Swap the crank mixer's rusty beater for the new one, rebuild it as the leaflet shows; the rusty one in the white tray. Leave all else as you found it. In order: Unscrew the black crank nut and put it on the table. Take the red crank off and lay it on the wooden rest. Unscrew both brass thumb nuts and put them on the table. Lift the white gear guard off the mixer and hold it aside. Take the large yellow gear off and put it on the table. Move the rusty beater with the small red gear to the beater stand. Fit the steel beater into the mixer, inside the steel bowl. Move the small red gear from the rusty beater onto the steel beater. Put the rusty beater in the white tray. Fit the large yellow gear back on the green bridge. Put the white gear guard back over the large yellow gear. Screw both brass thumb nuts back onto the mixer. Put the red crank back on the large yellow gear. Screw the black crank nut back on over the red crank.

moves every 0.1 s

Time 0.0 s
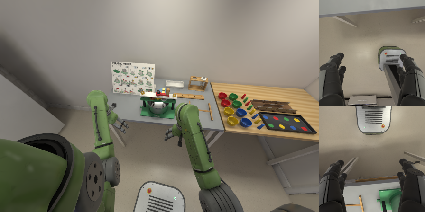C549 R527652316500600500403500522126t518426647i518574647m482574647r482426647e546617246 L429652337500600500597500478126t518574647i518426647m482426647r482574647e450616268

R500500499 L500499499
R500497499 L500497499
R501490499e500491500 L501491499e500492500
R501483499e500484500 L501483499e500484500
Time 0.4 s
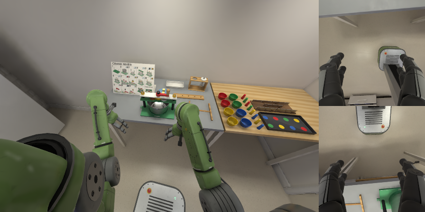C549 R527651316500600500403500522126t518426647i518574647m482574647r482426647e546617246 L429651337500600500597500478126t518574647i518426647m482426647r482574647e450617268

R500476499e500478500 L500475499e500479501
R500475498e500476500 L500474498e500478501
R501476498e500477500 L500476498e500478501
R501478499e500479500 L501478499e500479500
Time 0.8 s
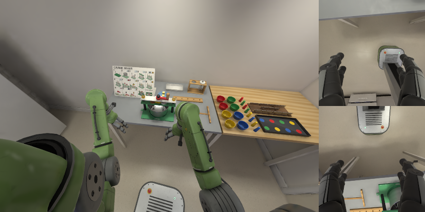C549 R527650316500600500403500522126t518426647i518574647m482574647r482426647e546617247 L429651337500600500597500478126t518574647i518426647m482426647r482574647e450617268

R500479499e500480500 L501479499e500479500
R500480499e500480500 L500480499e500479500
R500483499e500483500 L500483499e500481499
R500490499e500490500 L501490499e500488499
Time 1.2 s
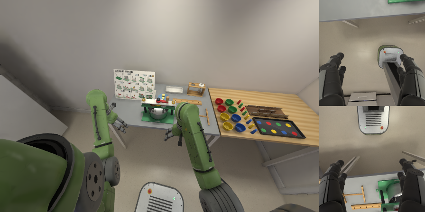C549 R527651316500600500403500522126t518426647i518574647m482574647r482426647e546617246 L429652337500600500597500478126t518574647i518426647m482426647r482574647e450616268

R501497499
L500499499
hold
hold
hold
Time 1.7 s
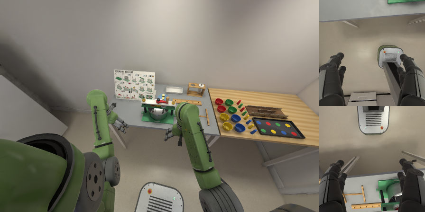C549 R527652316500600500403500522126t518426647i518574647m482574647r482426647e546617246 L429652337500600500597500478126t518574647i518426647m482426647r482574647e450616268

B503502501
B512507504
B524515507
B535522510
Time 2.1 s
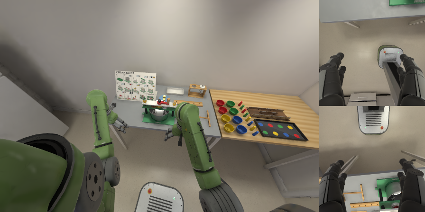C548 R527651317500600501403500522126t518426647i518574647m482574647r482426647e545617250 L429651338500600501597501478126t518574647i518426647m482426647r482574647e449616271

B543527512
B548530514
B550531515
B549530515
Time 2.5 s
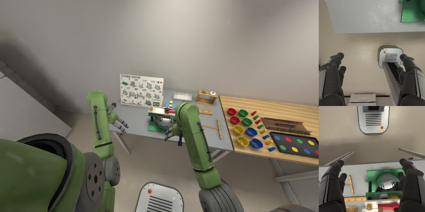C549 R528652315500600500403500522126t518426647i518574647m482574647r482426647e546617245 L429652336500600500597500478126t518574647i518426647m482426647r482574647e450616266

B544527513
B536523510
B526517508
B515509505
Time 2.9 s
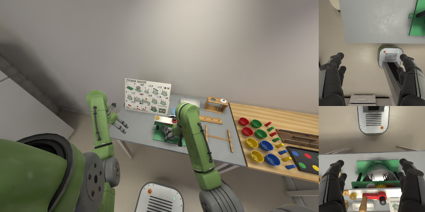C549 R528652314500600499403500522126t518426647i518574647m482574647r482426647e547616244 L429652335500600500597500478126t518574647i518426647m482426647r482574647e451615265

hold
hold
hold
hold
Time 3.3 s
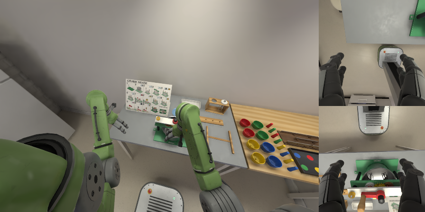C549 R527651316500600500403500522126t518426647i518574647m482574647r482426647e546617246 L429651337500600500597500478126t518574647i518426647m482426647r482574647e450616268

hold
hold
hold
hold
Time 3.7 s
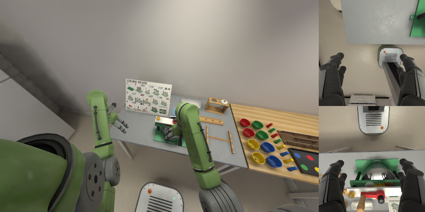C549 R528652316500600500403500522126t518426647i518574647m482574647r482426647e546617246 L429652337500600500597500478126t518574647i518426647m482426647r482574647e450616267

hold
hold
R501498509500498500500t500504500i500496500m500496500r500504500 L511498503500514500500t500495500i500505500m500505500r500495500
R502497524500496500500t500510500i500490500m500490500r500510500 L521498510500528500500t500490500i500510500m500510500r500490500
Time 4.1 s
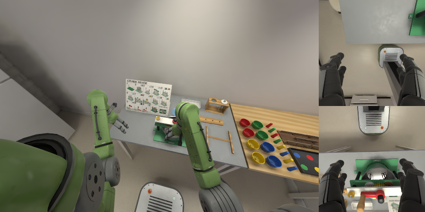C549 R527651318500600500402500521126t518427647i518573647m482573647r482427647e546616249 L431651338500600500595500469126t518573647i518427647m482427647r482573647e450616269

R510494536500494500500t500512500i500489500m500489500r500511500 L527498515500538500500t500488500i500512500m500512500r500488500
R521489542500491500500t500510500i500489500m500489500r500511500 L529498516500545500500t500490500i500511500m500511500r500489500
R533484541501489500500t500507500i500489500m500489500r500511500 L529498514500547500500t500493500i500511500m500511500r500489500
R541482535501488500500t500505500i500489500m500489500r500511500 L528497511500547500500t500495500i500511500m500511500r500489500
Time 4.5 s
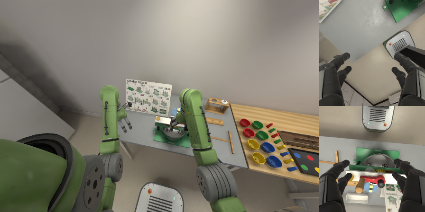C549 R536647334500600499400500509102t518441647i518558647m482558647r482442647e546610262 L443651344499600500557500418101t518559647i518442647m482442647r482558647e452616272

R548480528501487500500t500505500i500489500m500489500r500511500 L527497508500548499500t500495500i500511500m500511500r500489500
R552479522501486500500t500506500i500489500m500489500r500511500 L526496508500548499500t500494500i500511500m500511500r500489500
R554479516502486500500t500507500i500489500m500489500r500511500 L525497508500548499500t500493500i500511500m500511500r500489500
R556480510501486500500t500508500i500489500m500489500r500511500 L525497509501548499500t500492500i500511500m500511500r500489500
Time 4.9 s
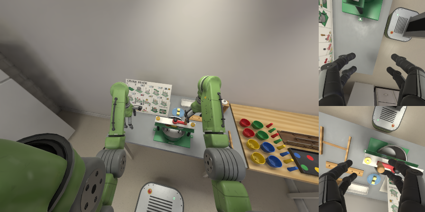C549 R558639345500600500401499488081t518448647i518545647m482545647r482455647e553601273 L454650348500600499488499401081t518552647i518455647m482455647r482545647e454615277

R557481502501485500500t500509500i500489500m500489500r500511500 L524498508501547500500t500491500i500512500m500512500r500488500
R557482496501485499500t500509500i500488500m500488500r500512500 L524498507500547500500t500491500i500512500m500512500r500488500
R556483488501486499500t500509500i500489500m500489500r500511500e521489500 L524497506500548500500t500491500i500512500m500512500r500488500
R555486481500487499500t500509500i500494500m500494500r500506500e521495497 L523497505500548499500t500491500i500505500m500505500r500495500
